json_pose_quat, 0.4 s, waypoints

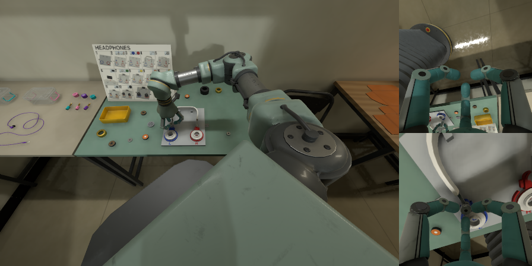R 495 -219 42, 0 0 -100, -99 13 0, 26, tips 0 -21 132, 18 10 132, -18 11 133. L 314 370 200, 0 0 -100, 43 91 0, 22, tips 0 19 133, 17 -10 132, -17 -9 133. Base. Head -41 55. Camera 79 -46 583, 42 -37 -82, -66 -75 0
{"right": {"position": [0.495, -0.219, 0.042], "rotation": [0.001, 0.660, -0.752, -0.001], "gripper": 0.026, "thumb": [0.000, -0.021, 0.132], "index": [0.018, 0.010, 0.132], "middle": [-0.018, 0.011, 0.133]}, "left": {"position": [0.314, 0.370, 0.200], "rotation": [0.000, -0.218, -0.976, 0.001], "gripper": 0.022, "thumb": [0.000, 0.019, 0.133], "index": [0.017, -0.010, 0.132], "middle": [-0.017, -0.009, 0.133]}, "base": [0.000, 0.000, 0.000], "head": [-0.718, 0.967]}

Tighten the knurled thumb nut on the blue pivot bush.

{"right": {"rotation": [-0.003, 0.955, -0.295, -0.001], "thumb": [0.000, -0.020, 0.132]}, "left": {"position": [0.314, 0.371, 0.199], "rotation": [-0.001, -0.222, -0.975, 0.001], "thumb": [0.000, 0.018, 0.133], "middle": [-0.016, -0.009, 0.133]}, "base": [0.000, 0.000, -0.001], "head": [-0.716, 0.967]}
